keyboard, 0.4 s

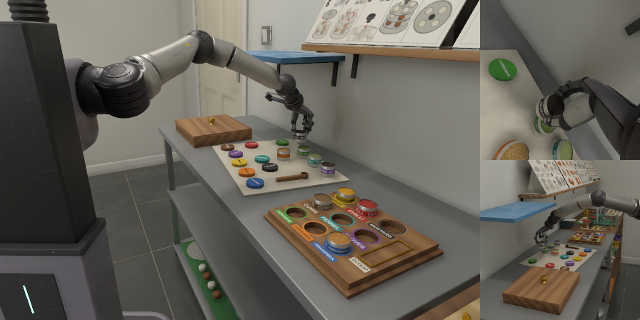R 218 323 1053, 0 100 0, 84 0 54, 40, tips 13 12 104, 20 65 105, 5 65 105, -8 34 49. Base. Camera 416, 0 38 92, 100 0 0

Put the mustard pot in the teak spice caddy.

> d23 r1 s96 e7 x16 thumb 1 10 -2 index -1 -5 0 middle 0 -4 -1
